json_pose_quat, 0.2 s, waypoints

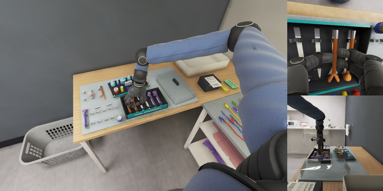R 700 -203 29, 1 18 -98, 7 98 18, 7, tips 0 -16 158, 15 13 160, -15 14 159. Camera 131 -37 754, 63 -26 -73, -38 -93 0
{"arm": {"position": [0.700, -0.203, 0.029], "rotation": [0.000, 0.035, 0.995, 0.090], "gripper": 0.007, "thumb": [0.000, -0.016, 0.158], "index": [0.015, 0.013, 0.160], "middle": [-0.015, 0.014, 0.159]}}

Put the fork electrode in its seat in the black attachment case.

{"arm": {"position": [0.700, -0.203, 0.025], "rotation": [-0.001, 0.029, 0.996, 0.087], "gripper": 0.003, "thumb": [0.000, -0.014, 0.157], "index": [0.015, 0.012, 0.160], "middle": [-0.015, 0.012, 0.159]}}
